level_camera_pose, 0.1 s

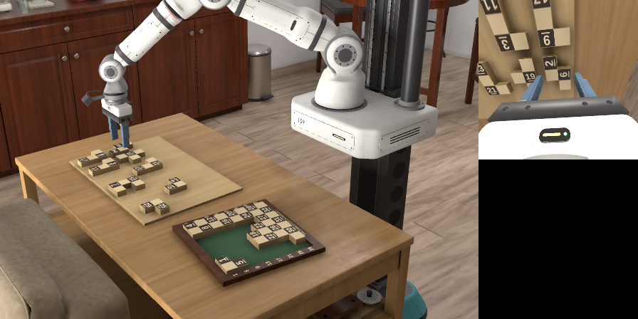R -374 786 1804, 0 100 0, -59 0 81, 64. Base. Camera 835, -1 43 90, 100 2 0
R407697701500600500441500581064 B500500500

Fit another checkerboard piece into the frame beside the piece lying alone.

R407699701500600500441500580064
